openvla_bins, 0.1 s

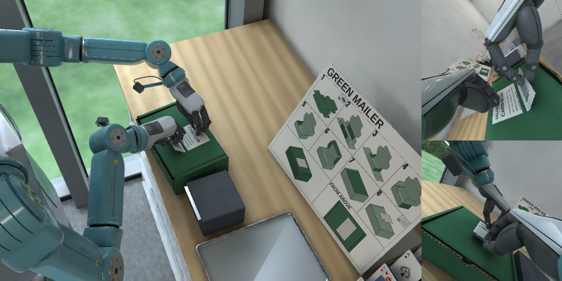R -103 -2 1252, 21 34 92, 83 -56 1, 0, tips 15 37 124, 21 52 125, 4 53 125. L -34 -29 1287, 23 76 61, -67 -34 67, 0, tips 15 -43 123, 21 -51 125, 4 -49 125. Base. Camera 1908, -1 -62 -79

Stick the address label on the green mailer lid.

126 128 128 125 115 136 26 128 129 128 128 128 128 128 128 128 128 128 128 128 128 128 0 128 128 128 128 128 128 128 128 128 128 128 128
